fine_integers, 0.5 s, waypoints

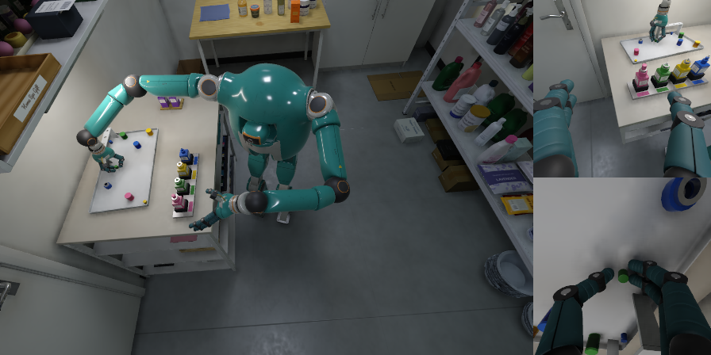R 392 -686 871, -2 -7 -100, 74 -67 3, 19, tips 0 -20 144, 12 16 146, -12 16 146. L 528 -72 1063, 15 -87 -47, -99 -13 -7, 126, tips 0 75 146, 12 -74 147, -12 -74 147. Base. Camera 793 305 1874, -48 -21 -85, -32 95 -5
39170,-68645,87065,28221,12490,-723,1893,0,-1967,14421,1151,1635,14561,-1151,1636,14570,52803,-7213,106304,16601,-15237,10748,12610,0,7469,14579,1151,-7403,14656,-1151,-7403,14656,0,0,0

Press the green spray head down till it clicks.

38648,-69055,87201,28249,12479,322,1288,0,-1698,14453,1151,1485,14625,-1151,1414,14601,52786,-7197,106319,16601,-15236,10749,12610,0,7460,14584,1151,-7403,14656,-1152,-7403,14656,2,11,1
